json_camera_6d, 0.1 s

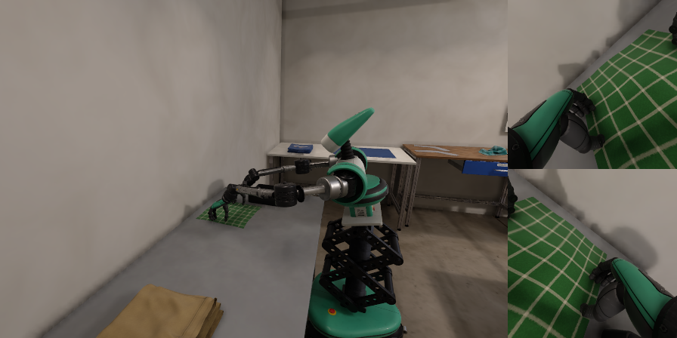R -100 216 1609, 1 96 28, -93 -10 36, 50, tips 15 14 124, 21 79 125, 4 79 125, -13 80 121, -28 82 109. L -189 276 1408, 1 96 28, 92 10 -38, 50, tips 15 -14 124, 21 -80 126, 4 -80 125, -13 -80 122, -28 -82 109. Base. Camera 681, -1 -96 -29
{"right": {"position": [-0.100, 0.216, 1.609], "rotation": [-0.377, 0.261, -0.889, -0.926, -0.096, 0.365], "gripper": 0.050, "thumb": [0.015, 0.014, 0.124], "index": [0.021, 0.079, 0.125], "middle": [0.004, 0.079, 0.125], "ring": [-0.013, 0.080, 0.121], "little": [-0.028, 0.082, 0.109]}, "left": {"position": [-0.189, 0.276, 1.408], "rotation": [0.390, -0.262, 0.883, 0.921, 0.104, -0.375], "gripper": 0.050, "thumb": [0.015, -0.014, 0.124], "index": [0.021, -0.080, 0.126], "middle": [0.004, -0.080, 0.125], "ring": [-0.013, -0.080, 0.122], "little": [-0.028, -0.082, 0.109]}, "base": [0.000, 0.000, 0.000]}

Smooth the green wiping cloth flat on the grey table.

{"right": {"position": [-0.100, 0.217, 1.610], "rotation": [-0.377, 0.260, -0.889, -0.926, -0.094, 0.366], "gripper": 0.050, "thumb": [0.015, 0.014, 0.124], "index": [0.021, 0.080, 0.125], "middle": [0.005, 0.080, 0.126], "ring": [-0.012, 0.080, 0.121], "little": [-0.028, 0.082, 0.109]}, "left": {"position": [-0.189, 0.278, 1.408], "rotation": [0.389, -0.262, 0.883, 0.921, 0.104, -0.375], "gripper": 0.050, "thumb": [0.015, -0.014, 0.124], "index": [0.021, -0.080, 0.126], "middle": [0.004, -0.080, 0.125], "ring": [-0.013, -0.080, 0.122], "little": [-0.028, -0.082, 0.109]}, "base": [0.000, 0.000, 0.000]}
